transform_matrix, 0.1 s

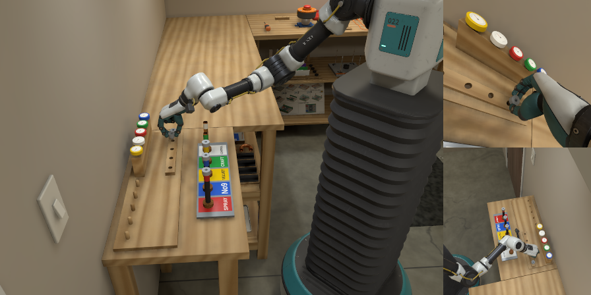R 444 -578 59, -1 -8 -100, 64 -77 5, 17, tips 15 31 124, 23 64 125, 6 62 125, -10 40 64, -21 39 58. Base. Camera 1108 364 784, -57 -59 -57, -70 71 -3
matrix: 0.771 0.636 -0.015 0.444 0.633 -0.770 -0.083 -0.578 -0.064 0.055 -0.996 0.059; gripper: 0.017; thumb: 0.015 0.031 0.124; index: 0.023 0.064 0.125; middle: 0.006 0.062 0.125; ring: -0.010 0.040 0.064; little: -0.021 0.039 0.058
base: 0.000 0.000 0.000

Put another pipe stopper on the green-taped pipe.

matrix: 0.771 0.636 -0.018 0.442 0.633 -0.770 -0.075 -0.556 -0.062 0.047 -0.997 0.106; gripper: 0.002; thumb: 0.016 0.037 0.123; index: 0.023 0.061 0.124; middle: 0.006 0.060 0.124; ring: -0.010 0.040 0.061; little: -0.020 0.039 0.056
